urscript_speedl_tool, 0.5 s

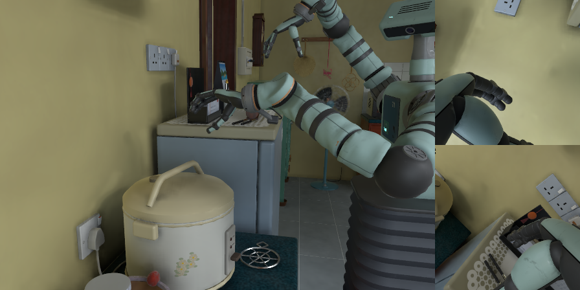R 198 -48 1080, 0 100 0, -97 0 22, 81, tips 13 -10 103, 18 89 104, 3 90 105. L -35 114 836, -74 67 0, 55 61 -57, 55, tips 13 -5 105, 18 -73 106, 4 -73 105. Camera 527, 0 21 98, 100 0 0

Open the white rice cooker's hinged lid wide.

speedl(in_tool([0.000, 0.000, 0.000, 0.00, 0.00, 0.00]), a=5) # right
rq_move(0) # right
set_thumb([0.000, 0.000, 0.000]) # right
set_index([0.000, 0.000, 0.000]) # right
set_middle([0.000, 0.000, 0.000]) # right
speedl(in_tool([0.036, 0.051, 0.057, 0.00, 0.00, 0.00]), a=5) # left
rq_move(80) # left
set_thumb([0.000, 0.000, 0.000]) # left
set_index([0.000, 0.000, 0.000]) # left
set_middle([0.000, 0.000, 0.000]) # left
